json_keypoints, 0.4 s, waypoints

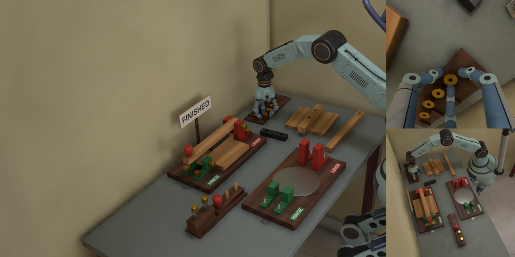R 543 -248 24, 0 0 -100, 100 -8 0, 35, tips 0 -25 147, 22 13 147, -22 13 147. Base. Camera 65 1613 1150, 35 -78 -52, -93 -36 -9
{"arm": {"points": [542.4, -248.7, 144.4, 515.4, -246.1, 24.4, 570.3, -250.4, 24.5], "thumb": [0.0, -25.4, 146.9], "index": [22.3, 12.7, 146.6], "middle": [-22.0, 12.8, 146.6]}, "base": [0.0, 0.0, 0.000]}

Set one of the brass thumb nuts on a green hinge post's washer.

{"arm": {"points": [542.4, -248.7, 144.5, 523.3, -246.8, 24.4, 562.4, -249.8, 24.6], "thumb": [0.0, -16.8, 147.0], "index": [15.5, 8.2, 146.6], "middle": [-16.1, 9.3, 146.7]}, "base": [-0.2, 0.1, 0.000]}
